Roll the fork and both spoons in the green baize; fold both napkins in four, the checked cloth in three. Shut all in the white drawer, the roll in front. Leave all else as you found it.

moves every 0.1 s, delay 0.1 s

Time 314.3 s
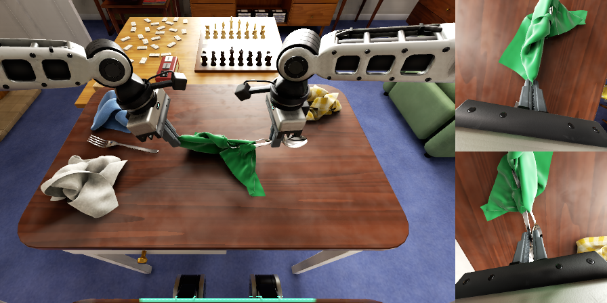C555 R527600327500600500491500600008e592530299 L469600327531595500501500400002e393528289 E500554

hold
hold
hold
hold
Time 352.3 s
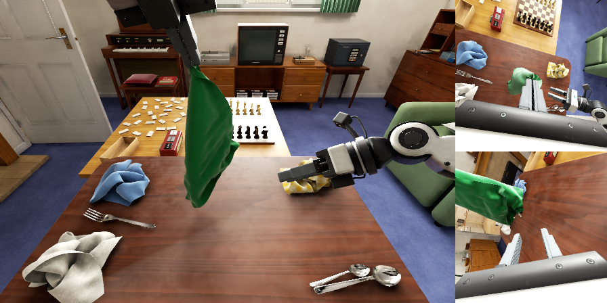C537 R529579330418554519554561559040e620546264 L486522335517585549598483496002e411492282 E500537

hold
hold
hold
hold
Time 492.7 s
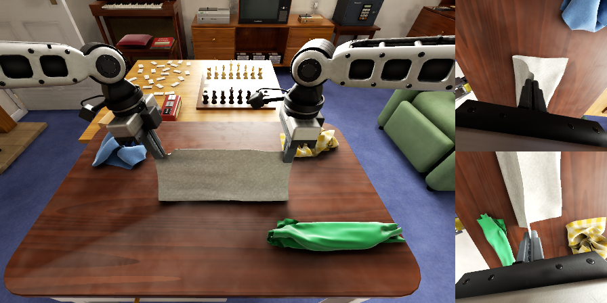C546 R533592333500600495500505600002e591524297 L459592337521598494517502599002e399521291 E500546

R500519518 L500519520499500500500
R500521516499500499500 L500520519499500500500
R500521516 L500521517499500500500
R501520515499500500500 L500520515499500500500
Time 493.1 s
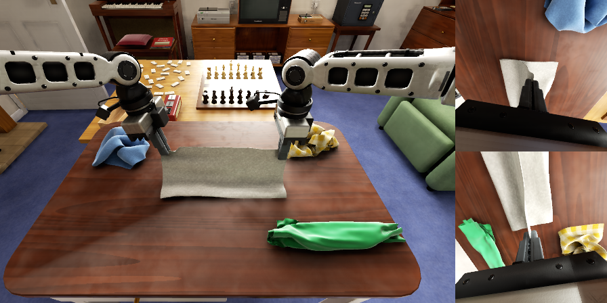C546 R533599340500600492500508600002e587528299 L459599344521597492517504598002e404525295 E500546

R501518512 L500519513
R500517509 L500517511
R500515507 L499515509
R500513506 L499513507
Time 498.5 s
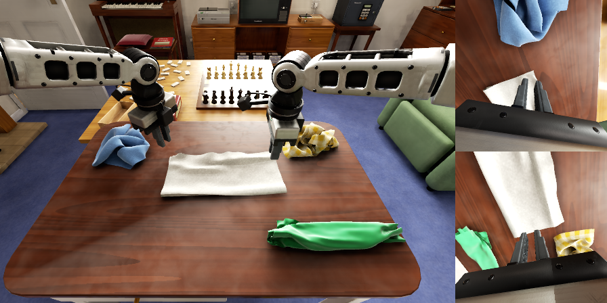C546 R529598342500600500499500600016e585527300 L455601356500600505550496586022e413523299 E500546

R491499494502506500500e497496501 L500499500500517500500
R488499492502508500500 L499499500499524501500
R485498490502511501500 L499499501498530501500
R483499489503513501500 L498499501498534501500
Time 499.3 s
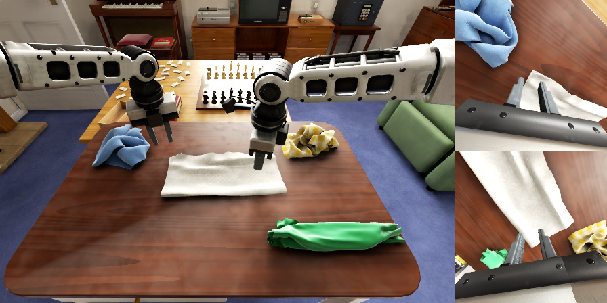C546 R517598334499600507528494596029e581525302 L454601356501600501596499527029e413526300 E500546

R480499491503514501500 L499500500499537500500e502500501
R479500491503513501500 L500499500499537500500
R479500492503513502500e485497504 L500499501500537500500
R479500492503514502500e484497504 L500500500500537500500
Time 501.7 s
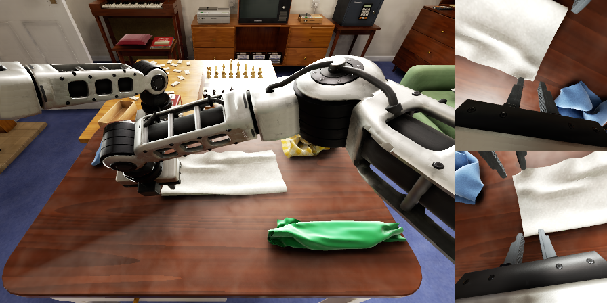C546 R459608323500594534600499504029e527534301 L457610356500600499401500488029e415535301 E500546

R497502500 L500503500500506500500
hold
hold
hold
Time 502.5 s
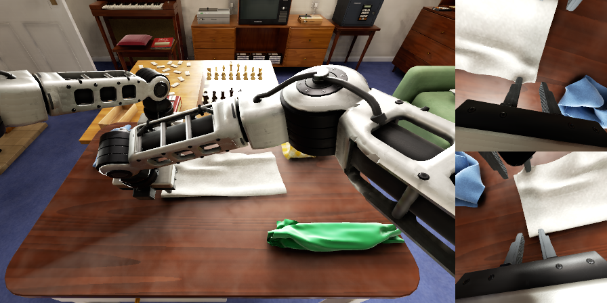C546 R458611324500594534600500500029e527536301 L458613356500600500400500496035e416536301 E500546

R502510502 L500509500
R502509502 L500508500
R501508501 L500508500
R500508500 L500507500
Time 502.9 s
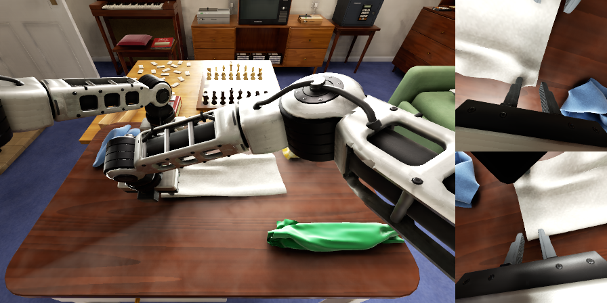C546 R459615324500594534600500500029e527539301 L458616356500600500400500496035e417539301 E500546

R499508500 L500506500
R500508500 L500506500
R500506500 L500505500
R500504500 L500503500
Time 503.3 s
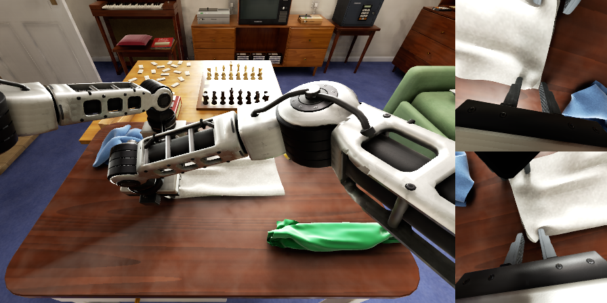C546 R459618324500594534600500500029e526541300 L458619356500600500400500496035e417540301 E500546

hold
hold
R501503500500500500497 L500503500500500500497
L501503500
R502503500500500500497 L501503500500500500497
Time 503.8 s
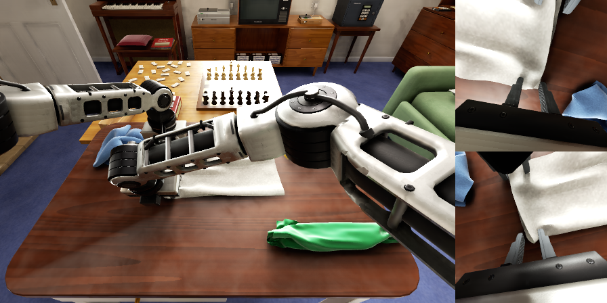C546 R459618324500594535600500500026e526541300 L458619356501600500400501497032e417540301 E500546

R502503500499500500497 L502503500
R502503500499500500497 L502503500499500501497
R502503500500500500497 L502503500
R502502500500500501497 L502503500500500500497
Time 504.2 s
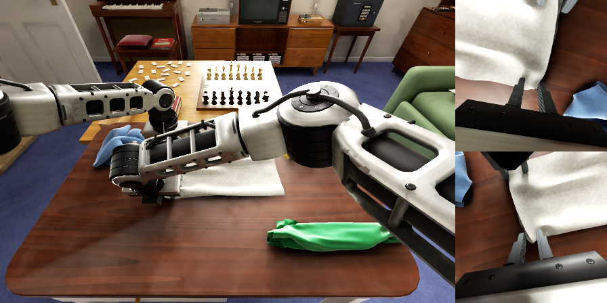C546 R460618324500594535600500500020e527541301 L459619356500600500400500496026e418541302 E500546

R501503500499500500497
R501503500499500500497 L501503499500500500497
R500503500500500500497
R500503500500500500497 L500503500499500500497
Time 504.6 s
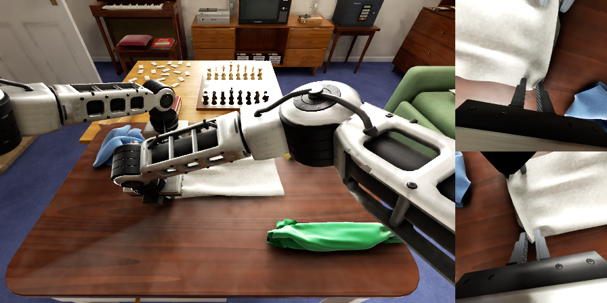C546 R460618324500594534600500500014e527541301 L459619356501600500400501496019e418541302 E500546

R500503500500500500497
R500503500500499500497 L499503499500500501497
R499503500500499500497
L499503500500500500497
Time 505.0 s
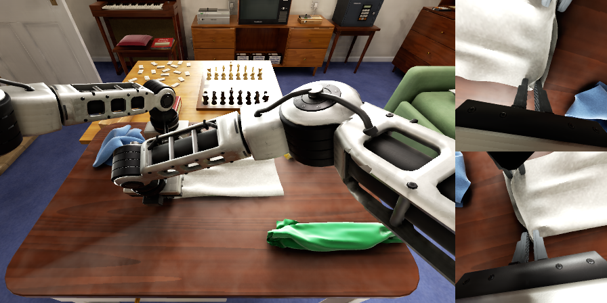C546 R460618324500594535600499501008e527541301 L459619356500600500400500497014e418541302 E500546

R499503500499500501497
L499503500499500500497
hold
L499503499500500501497
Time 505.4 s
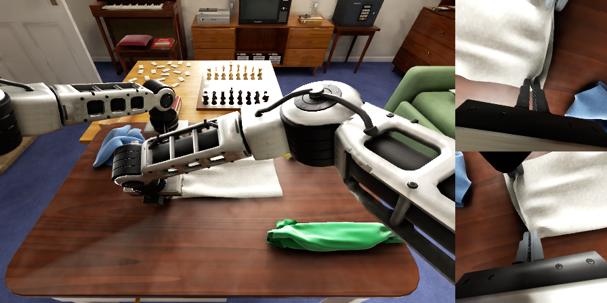C546 R460618324500594534600500501002e527541301 L459619356501600500400501497007e418541302 E500546

hold
hold
L500502500499500499533
hold
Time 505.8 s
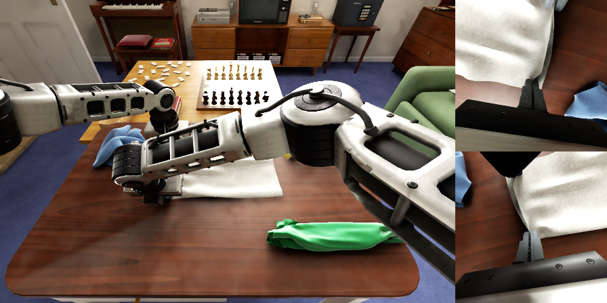C546 R460618324500594534600500501002e527541301 L459619356501600500400501497016e418541302 E500546

L499501500500499499500
L499499500500500499500
L499498500500500498500
L499498500
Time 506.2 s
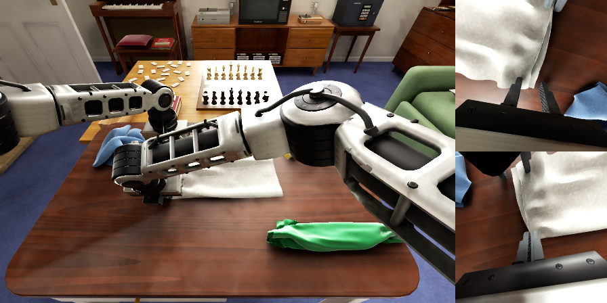C546 R460618324500594534600500501002e527541301 L459619356503600500400503496035e417541301 E500546

L499499500500500498500
L499499500500500497500
L499500500500500497500
L499500500500500498500
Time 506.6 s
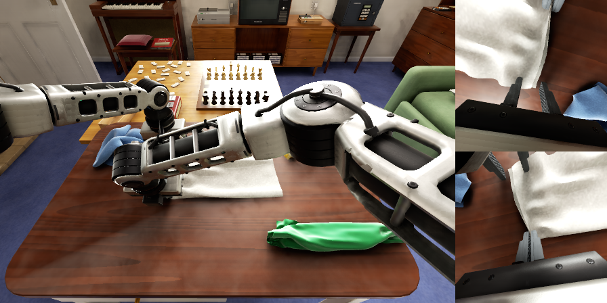C546 R460618324500594534600500501002e528541301 L459618356506600500400506496035e415541300 E500546

hold
hold
hold
L499502500
L499504500
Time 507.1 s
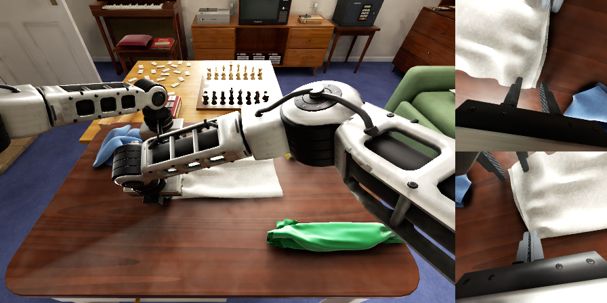C546 R460618324500594534600500501002e528541301 L458618356507600500400507496035e415541300 E500546

L500505501
L500504501
hold
hold
L501503501500500499497
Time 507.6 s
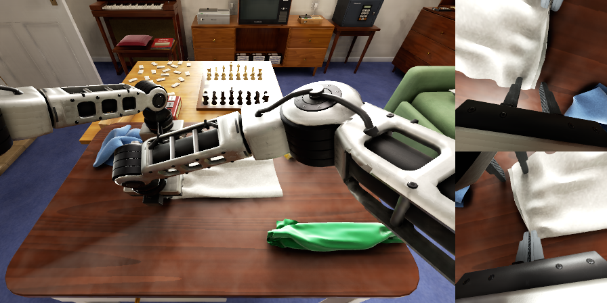C546 R460618325500594534600500501002e528541301 L458619356507600500400507496035e415542300 E500546

L502503501
L504503500500501499497
L505503500
L506503500500500499497
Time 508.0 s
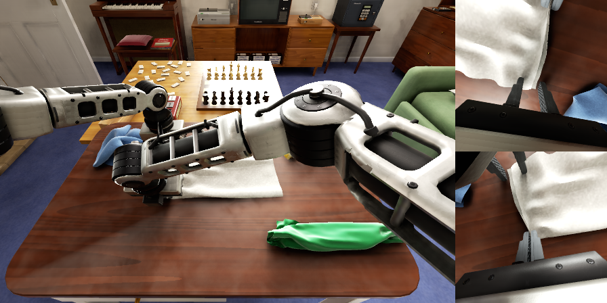C546 R460618325500594534600500501002e528541301 L458619356506600500400506496030e415542300 E500546

L507503500
L507503500499501499497
L507503500
L506502500500501498497
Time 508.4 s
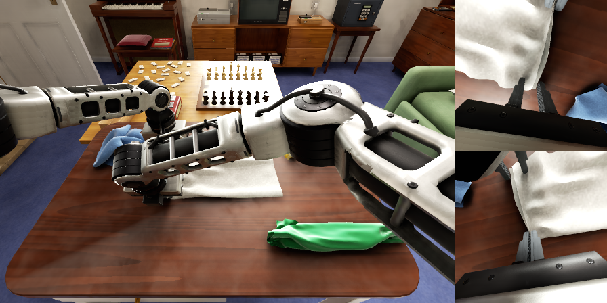C546 R460618325500594534600500501002e528541301 L460619356506600500400506496025e416542301 E500546

L506503499
L504503499500500499497
hold
L503502499499500499497
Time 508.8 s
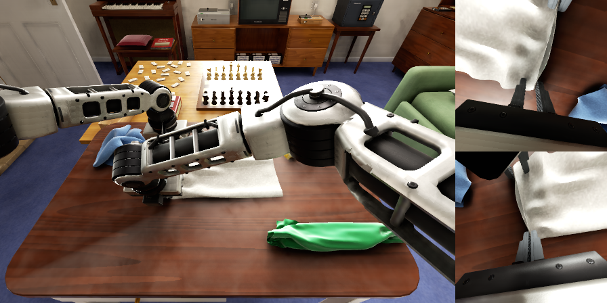C546 R460618325500594534600500501002e528541301 L461619356506600500400506496020e417542301 E500546

hold
L501503500500500499497
hold
L501502500500500500497
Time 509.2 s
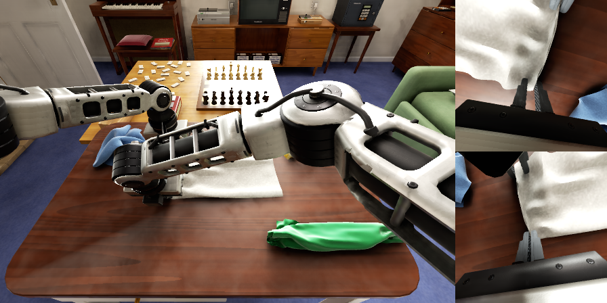C546 R460618325500594534600500501002e528541301 L461619356507600500400507496015e416542301 E500546

hold
L500503500499500500497
hold
L500503500500500500497
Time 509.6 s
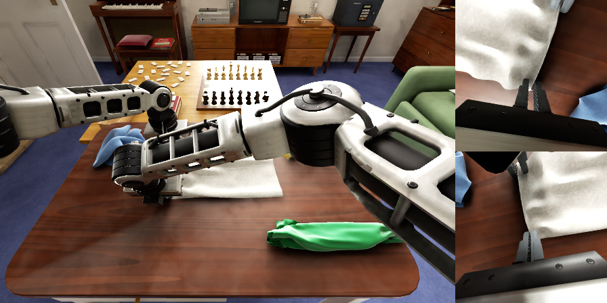C546 R460618325500594534600500501002e528541301 L461619356508600500400508496011e417542301 E500546

hold
L500503500500500500497
hold
L500502499500500500497
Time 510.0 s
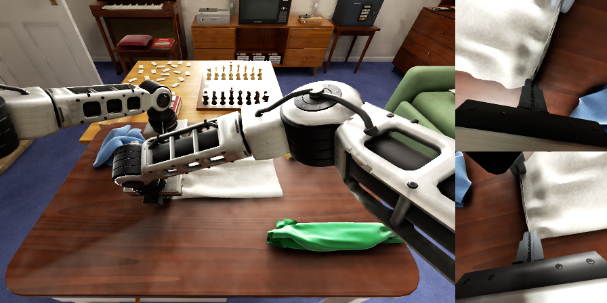C546 R460618325500594534600500501002e528541301 L461619356508600500400508496002e417542301 E500546

hold
hold
L500501500499501500506
hold
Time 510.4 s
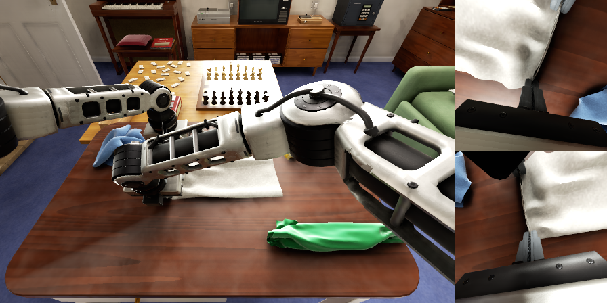C546 R460618324500594534600500501002e528541301 L461619356508600500400508496002e416542301 E500546

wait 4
R501500500 L500499500
R503498500 L501497500500500501500
R504493500 L503493500500500502500e502493502
R505489500 L505489499500500502500e503490503
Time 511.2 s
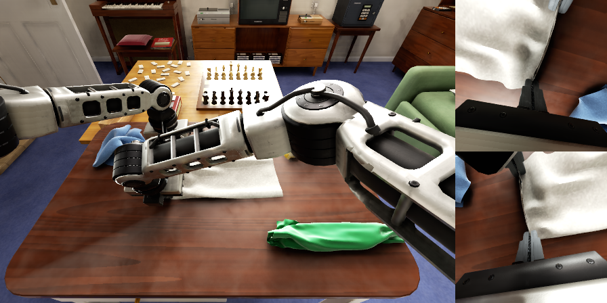C546 R461617324500594534600500501002e529540301 L462618356507600499400507496002e417540301 E500546

R506486500 L506487499500500502500e503490502
R507485500 L506485499500499502500
R508484500500499499500e507485503 L506484499500499502500
R508483500 L506482499500499502500
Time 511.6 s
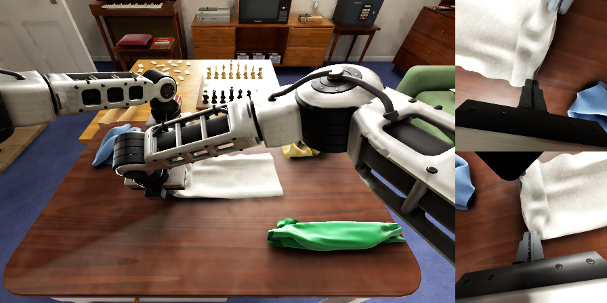C546 R463611324499594534600500501002e532536303 L464612355504600500400504496002e418536302 E500546

R509482500500499499500 L507480499500498502500
R509483499500498499500 L506481499
R507485500 L505485500500499501500
R504490500 L503490500500499501500
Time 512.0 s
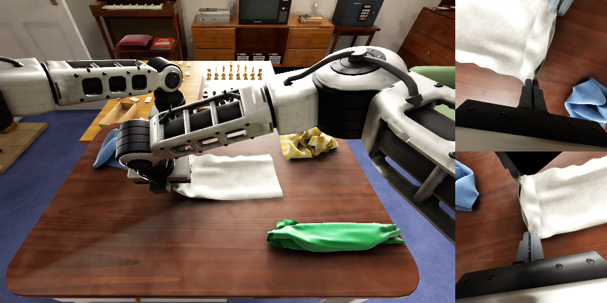C546 R467605324500594534600499503002e536532304 L466605355501600500400501494002e419533302 E500546

R502495500 L502495500
hold
hold
hold
R501497500500499500500 L501498500
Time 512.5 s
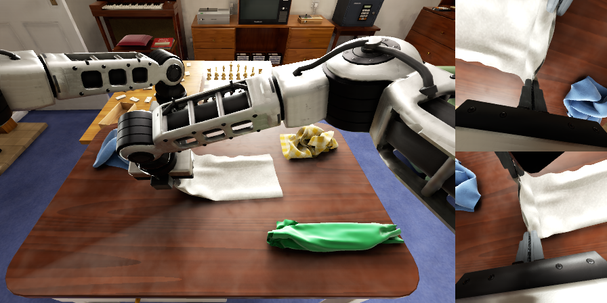C546 R468602324500594534600499503002e537530305 L467602355501600500400501493002e420532303 E500546

R503493500 L502494500500499500500
R506487500501498500500 L504487500500498500500
R508482500502497500500 L506481500500498500500
R512476500502496500500 L508475500500497500500
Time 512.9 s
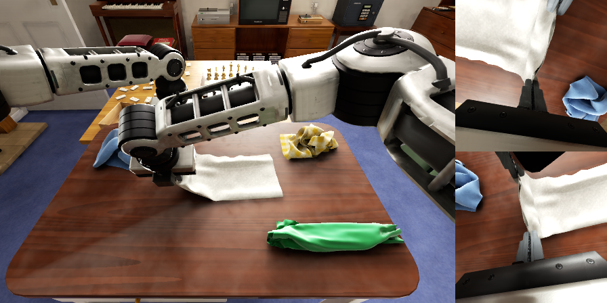C546 R470598324499594535600499506002e539528305 L469599355501600500400501491002e420530303 E500546

R514471500502496500500 L509471499500497500500
R515468501502496500500 L509468499501497500500
R515467500502495500500e520478499 L510467500501496499500e504483499
R515467500502495500500e521477497 L510466500500496499500e506481500
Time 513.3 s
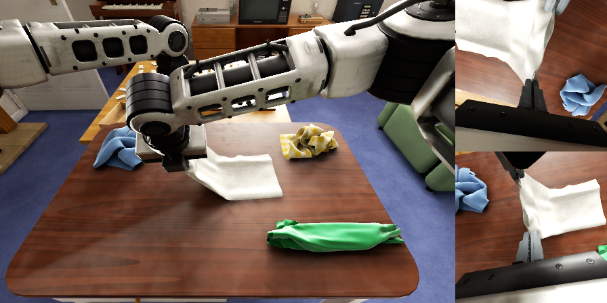C546 R476585324496592538599499512002e547521306 L472586355501600501401501486002e421525303 E500546

R515467500502495500500 L509467499500496500500
R515466501502494499500 L507467499501494500500
R514466502502492499500 L505466499501492499500
R512466502503490499500 L502465498501490498500
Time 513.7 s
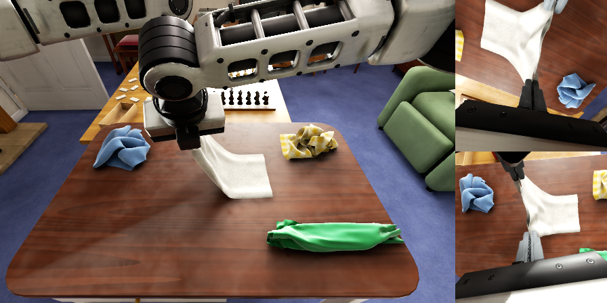C546 R483569324492591541597498523002e559511304 L476569354502600502403502477002e424516302 E500546

R511466503503488499500 L499466497502488498500e496481494
R510466503503485498500 L495466497502486498500
R509466504503484497500 L493465497502484498500
R507466504503483497500e516487492 L491466496503483498500
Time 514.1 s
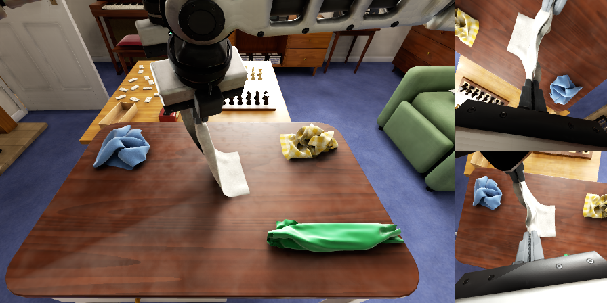C546 R488554326486589543590494543002e568505301 L475554353504600506410506457002e421508299 E500546

R506467505502483498500e514488492 L489467496503483498500
R502470505502483498500 L487470495502483498500
R497475506502483497500 L484475495502483498500
R491481506502483497500 L479481494502483498500
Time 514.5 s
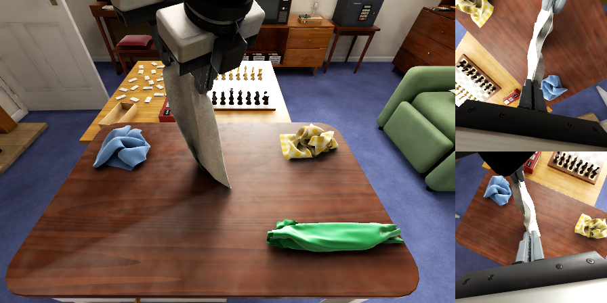C546 R489542328479588542578490562002e572502298 L470542351505599511422511438002e418503296 E500546

R486485507502483497500 L474485494501483497500
R482490507502483497500 L470490493501483497500e476495484
R479493507501483497500 L468493492501483497500
R478493507501483497500 L468494492501483497500
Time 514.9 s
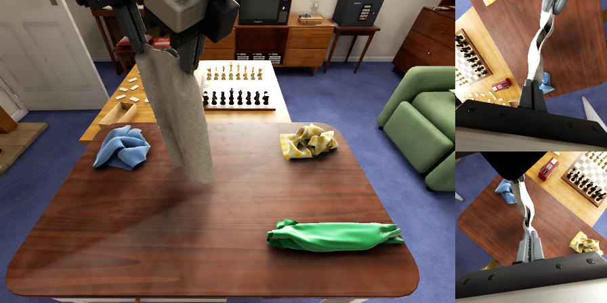C546 R481536331472589537556484581002e566502300 L457536348506599515444516419002e406500288 E500546

R478493508501483497500 L468494493500483497500
R477495508501483497500 L467494493500484497500
R475497508501483497500 L467496492501484497500
R472498508501484497500 L466498492501484497500e478503480
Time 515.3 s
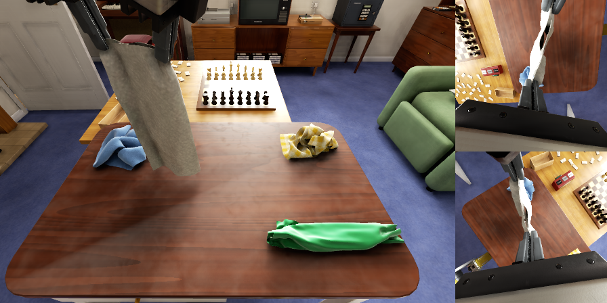C546 R472533334468590530536482591002e559502301 L444533345507598517463519409002e398501283 E500546

R471499508501485497500 L465500492500484497500e479503480
R470501507501485497500 L466501492499485497500
R470503507501486497500 L467503492500486497500
R474503506501488498500 L472503494500488498500
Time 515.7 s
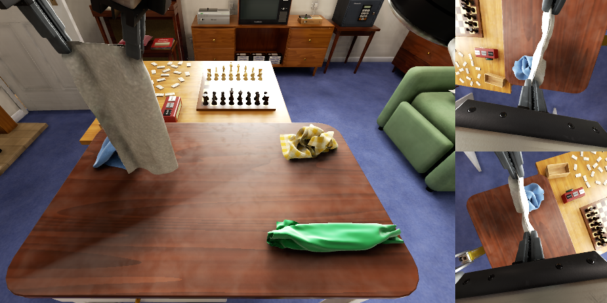C546 R458534337466591523511480597002e541505300 L428534341507598520489520403002e387505273 E500546

R479502505501491499500 L477502495500491498500
R486501504500494499500 L485501497500494499500
R491501502500496499500 L491501498500496499500
R496500501 L495500499
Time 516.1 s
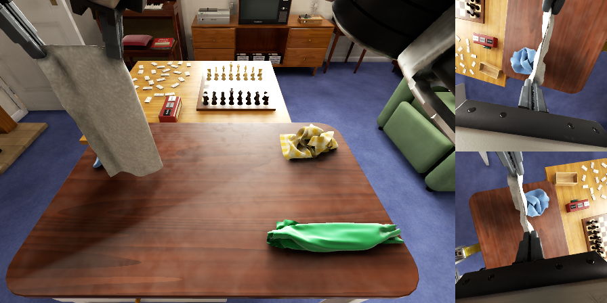C546 R452535339466592519501480598002e533506299 L421535339507598521499521402002e384507270 E500546

hold
hold
hold
hold
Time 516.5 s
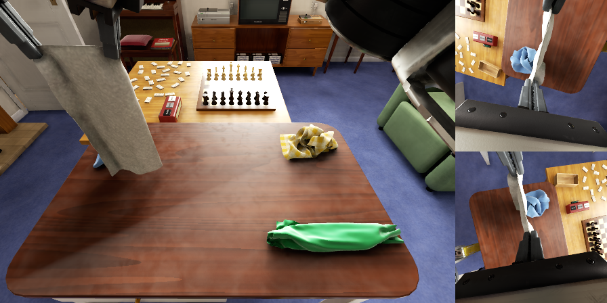C546 R451535339466592519500479598002e531506298 L420535339508598520500521402002e383508269 E500546

hold
hold
hold
hold
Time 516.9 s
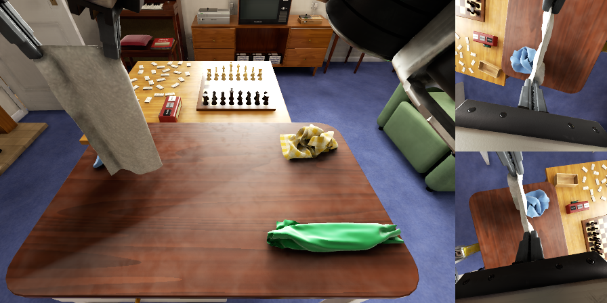C546 R451535339466592519500479598002e532506298 L420535339508598520500521402002e383508269 E500546

R500502498 L500502498
R500505496499500500500 L500504496499500500500
R500508494 L500508493498500500500
R500511491498500500500e505503503 L500512490498499500500
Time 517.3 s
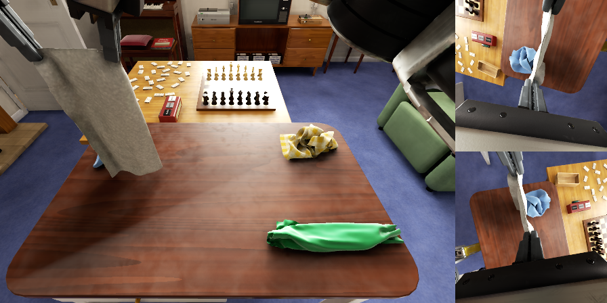C546 R451537338466592519500480598002e533507299 L420537338508598519500519402002e383508268 E500546

R500515487497499500500e509503503 L500516487497500500500
R500518484496499500500 L500518485496500500500
R501519483496500500500 L500519483496500500500
R500520482496500500500 L500520482496500500500e493506490
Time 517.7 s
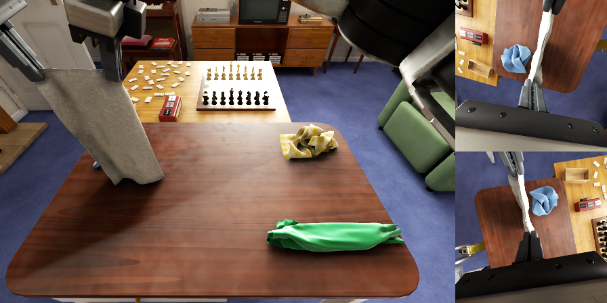C546 R451543332466593514499485599002e535508300 L420543332507599515500515401002e380511266 E500546

R500521481496500500500 L500521481496500500500
R500522480495500500500 L500521479495500500500
R500523479495500500500 L500522478495500500500
R500523477495500500500 L500523478495500500500
